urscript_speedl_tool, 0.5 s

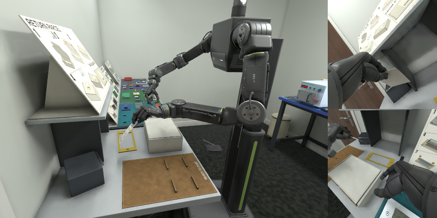R -49 323 966, 47 74 -49, -86 27 -43, 18, tips 13 18 104, 13 60 106, 5 37 63, -8 34 55, -18 33 50. L -114 307 653, -70 65 -30, 59 76 27, 0, tips 12 -35 105, 20 -41 105, 5 -46 105, -8 -33 50, -17 -33 46. Base. Camera 1326, 1 35 94, 100 -2 0

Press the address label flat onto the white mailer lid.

speedl(in_tool([0.000, 0.000, 0.000, 0.00, 0.00, 0.00]), a=5) # right
rq_move(198) # right
set_thumb([0.000, 0.000, 0.000]) # right
set_index([0.000, 0.000, 0.000]) # right
set_middle([0.000, 0.000, 0.000]) # right
set_ring([0.000, 0.000, 0.000]) # right
set_little([0.000, 0.000, 0.000]) # right
speedl(in_tool([0.116, 0.107, -0.132, 0.13, 0.17, 0.13]), a=5) # left
rq_move(255) # left
set_thumb([0.000, 0.000, 0.000]) # left
set_index([0.000, 0.000, 0.000]) # left
set_middle([0.000, 0.000, 0.000]) # left
set_ring([-0.002, -0.002, -0.003]) # left
set_little([-0.001, -0.002, -0.003]) # left
set_base([0.000, 0.000, 0.000])
